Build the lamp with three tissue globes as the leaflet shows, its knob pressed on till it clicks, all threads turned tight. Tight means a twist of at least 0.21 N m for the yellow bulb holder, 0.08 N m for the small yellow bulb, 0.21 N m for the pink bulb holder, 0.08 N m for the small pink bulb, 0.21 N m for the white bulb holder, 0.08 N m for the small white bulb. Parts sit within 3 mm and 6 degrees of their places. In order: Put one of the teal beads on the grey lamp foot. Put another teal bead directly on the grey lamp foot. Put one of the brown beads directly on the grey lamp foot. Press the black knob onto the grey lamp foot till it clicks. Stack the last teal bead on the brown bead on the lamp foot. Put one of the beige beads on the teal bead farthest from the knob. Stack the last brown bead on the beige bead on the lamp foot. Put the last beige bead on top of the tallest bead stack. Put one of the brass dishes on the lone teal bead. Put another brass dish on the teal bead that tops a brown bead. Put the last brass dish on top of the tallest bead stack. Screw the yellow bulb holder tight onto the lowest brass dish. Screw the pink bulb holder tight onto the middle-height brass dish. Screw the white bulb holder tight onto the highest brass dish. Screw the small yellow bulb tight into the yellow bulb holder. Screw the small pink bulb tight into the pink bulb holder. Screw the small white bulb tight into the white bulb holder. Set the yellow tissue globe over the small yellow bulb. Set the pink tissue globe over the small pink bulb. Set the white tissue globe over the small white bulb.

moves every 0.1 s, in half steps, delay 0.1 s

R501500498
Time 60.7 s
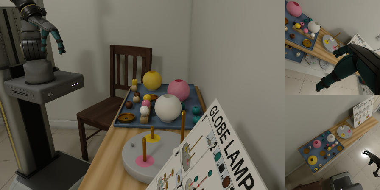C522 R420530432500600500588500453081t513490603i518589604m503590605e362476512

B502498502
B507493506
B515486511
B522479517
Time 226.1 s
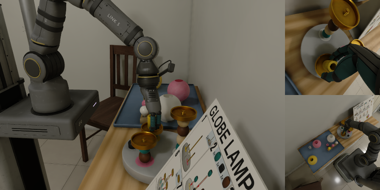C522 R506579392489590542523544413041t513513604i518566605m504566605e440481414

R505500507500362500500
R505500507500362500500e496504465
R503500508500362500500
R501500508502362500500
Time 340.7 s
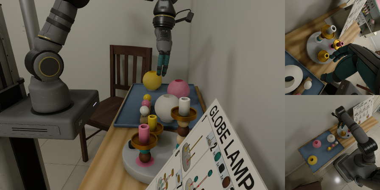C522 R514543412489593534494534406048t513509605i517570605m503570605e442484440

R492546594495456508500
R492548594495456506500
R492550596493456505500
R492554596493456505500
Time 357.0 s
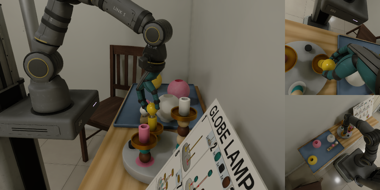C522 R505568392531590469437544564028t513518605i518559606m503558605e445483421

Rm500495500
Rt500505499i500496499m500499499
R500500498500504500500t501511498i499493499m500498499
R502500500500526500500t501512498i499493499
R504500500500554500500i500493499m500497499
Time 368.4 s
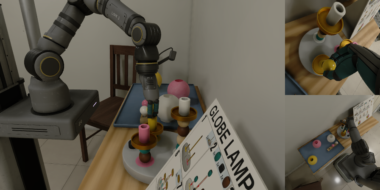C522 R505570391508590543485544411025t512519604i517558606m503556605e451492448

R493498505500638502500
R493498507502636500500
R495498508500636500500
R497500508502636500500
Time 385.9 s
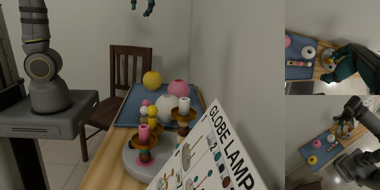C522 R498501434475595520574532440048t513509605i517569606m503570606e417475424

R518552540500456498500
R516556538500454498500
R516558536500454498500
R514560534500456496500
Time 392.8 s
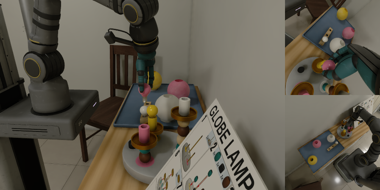C522 R500550382494597476524525594026t514518604i517557605m504557605e438481412

R499498399500486500500
R500510422500490500500
R501524450498494500500
R501532470498496500500t499509498i500494498m500497499
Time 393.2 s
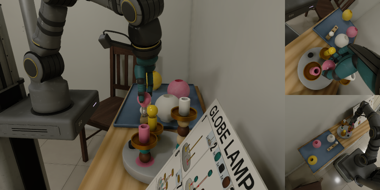C522 R500551366496597476517524595026t514518604i517557605m504557605e445486405

R501526488
R500514496
hold
hold
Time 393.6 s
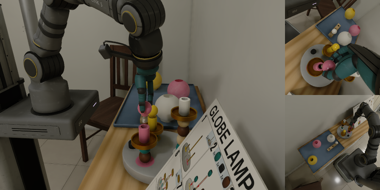C522 R500555365496597475516525595026t513518604i518557605m503557605e446487404

hold
R500500500498500500500
R500500500496500498500
R498500502
R498500502496500498500
R498502502496500500500
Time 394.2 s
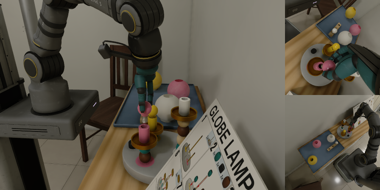C522 R500555365497596474517526595026t513518604i518557605m503557605e445486405

R500502502496500500500
R500502502496500498500
R498502502496500498500
R498502502494500497500t502510498
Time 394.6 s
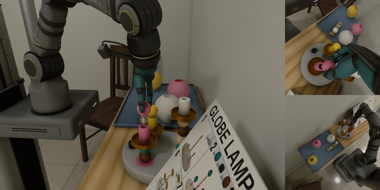C522 R500555365498596472517528594026t513518604i518557605m503557605e444485405

R498504500
R498506500
R500510500
R500514500
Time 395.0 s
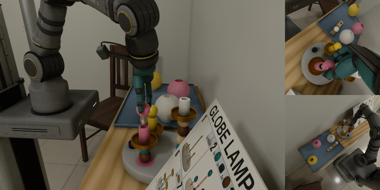C522 R499556365499595469517531594026t514518604i518557605m503556605e443484406

R500516500
R500520500
R500520500
R500516500
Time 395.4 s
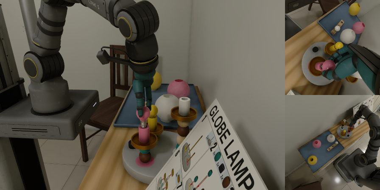C522 R499559365499595469517531594026t514518604i518557605m503556605e444485406

R500508500500504500500
R502502500500520500500
R502500500500540500500t500511498
R504500498500564500500t501512497i500493498m500496498
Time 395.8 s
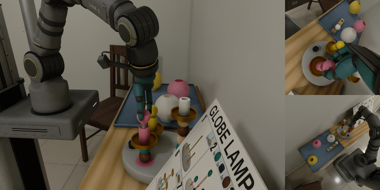C522 R499561366497595469523531592026t514518604i518557605m503557605e443484406

R506500499500584500500t501514497i499492498
R506500499500596500500t501511498i499494499
R506500497500600498500t501512498i499493499
R506500497500600498500t502513497i500492498
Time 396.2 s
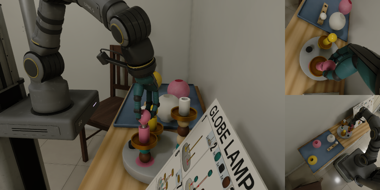C522 R500561365482595475566531569026t513518604i517557605m503557605e440482409

R505500494500602500500t502512497i500493498
R505500494500602500500t501511498i500494498
R505500494500600500500t501512497i499493498
R503498494500600498500t501510498i499494499
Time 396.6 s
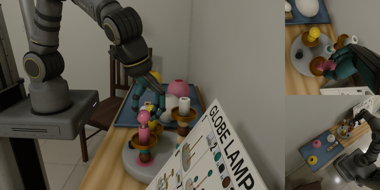C522 R500561365471595488592531524026t513518604i518557605m503557605e437480412

R503500494500600498500m500496499
R501500494500602498500t501509498i500494499e499496526
R501500494500600500500
R501500494500600500500
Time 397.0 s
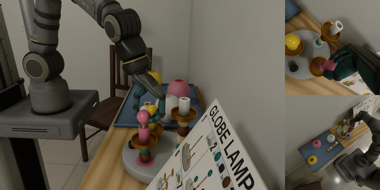C522 R500561365470595507589531466026t513518604i517557605m503557605e436479416

R499500494500602500500
R499500494500602500500t501512498i499492498
R496500496500602500500t502513498m501495499
R496500496500602500500t501512498
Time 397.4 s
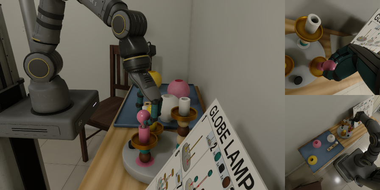C522 R500561364482595525546531417026t513518604i517557605m503557605e439480421

R494500495500602500500t502513497
R494500497500600500500i500491498
R494500497500600502500t501512497i500492498
R496500500500600502500t501510498i500493498m500496498
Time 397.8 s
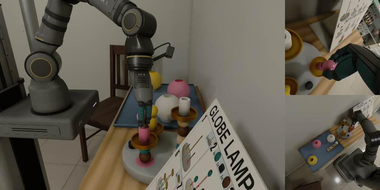C522 R500561364500595531489531406026t514519604i518557605m503557605e446483425

R496500500500600502500t501509498i500494498
R496500502500592500500t501510498
R496500502500580500500t501512497i499492498
R498500502500552500500t501513497m500495499
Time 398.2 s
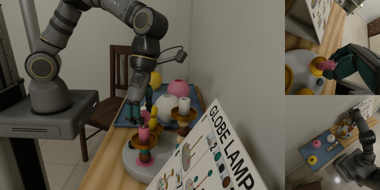C522 R500561364517595526437531429026t513518604i518557605m503557605e453488426

Rt501508498i499494499m500496499
hold
hold
Rt501506499i500495499m501497499
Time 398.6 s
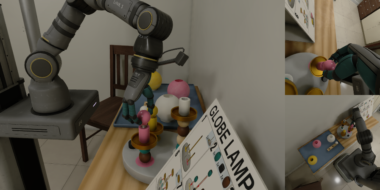C522 R499561364521595523426531440027t513518604i518558606m503558605e455489426

Rt500502500i500498500m500499500
Rt500499500i500501500m500501500
R500500498500496500500t500499500i500501500m500502500
R502500498500478500500t500498500i500502500m500502500
R502500498500454498500t500498500i500503500m500502500
R504500498502424496500t500495500i500507500m500507500
R504498498505402494500t500494500i500508500m500508500
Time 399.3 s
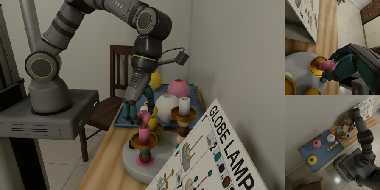C522 R500561364519595525434531431031t513516604i518560606m503560606e453488426

R506498499504390496500t500496500
R506498499506386497500
R506500501506384499500
R506500501506384499500
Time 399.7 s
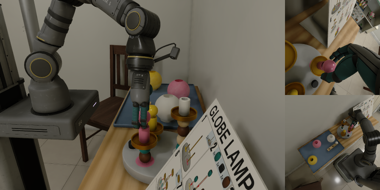C522 R500561364501594535489535407044t513511604i518567606m503567606e445483423

R508498503506384499500
R508498503506384501500
R506498503506382503500
R504500504506382505500
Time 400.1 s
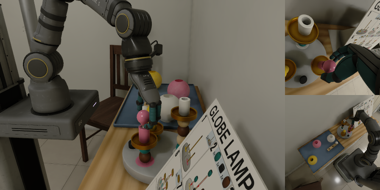C522 R500561365474592529559539429044t513511604i518568606m503568606e440481417

R503500506506384505500
R503500506506384505500
R501500506504384504500
R499500508502382504500
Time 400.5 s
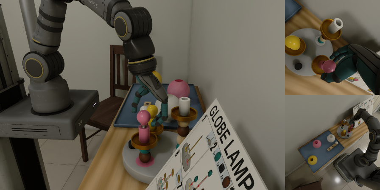C522 R500561365459591509588542478044t513511604i518568606m503568606e441482413

R497500508500382502500
R497498506500382500500e509506489
R496500504500382500500
R494500503500382500500
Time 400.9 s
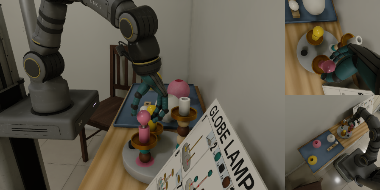C522 R500561365464590476575544550044t513511604i518568606m503568606e443483410

R492500503500384500500
R492500501500384500500
R492500501500382502500
R492500499500384502500
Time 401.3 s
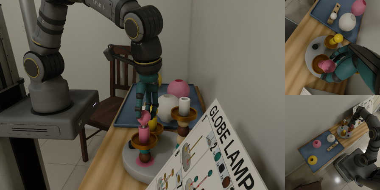C522 R499561365489590458523544587044t513511604i518568606m503568606e443484408

R494500499500392502500
R496500498500408500500
R498500498500440500500
hold
